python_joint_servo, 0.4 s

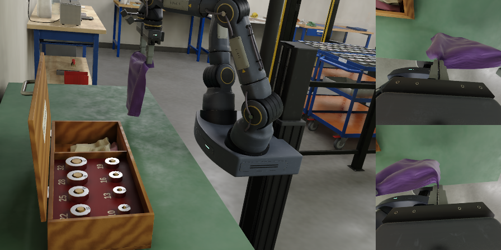R joints -13 1 -13 93 -20 86 2, 380 -308 286, 0 0 -100, 0 -100 0, 2. L joints -56 42 -9 65 -8 88 51, 388 -132 286, 1 0 -100, 0 -100 0, 2. Torso joints 515. Base. Camera 713 1295 616, -32 -88 -37, -95 29 12
right.servo_j([-0.227, 0.024, -0.225, 1.631, -0.348, 1.494, 0.033])
right.gripper.move(0.002)
left.servo_j([-0.983, 0.738, -0.149, 1.128, -0.131, 1.543, 0.882])
left.gripper.move(0.002)
torso.move(0.515)
base.move(0.000, 0.000, 0.000)

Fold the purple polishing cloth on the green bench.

right.servo_j([-0.235, -0.058, -0.212, 1.706, -0.365, 1.511, 0.055])
right.gripper.move(0.003)
left.servo_j([-1.038, 0.679, -0.139, 1.226, -0.127, 1.520, 0.942])
left.gripper.move(0.000)
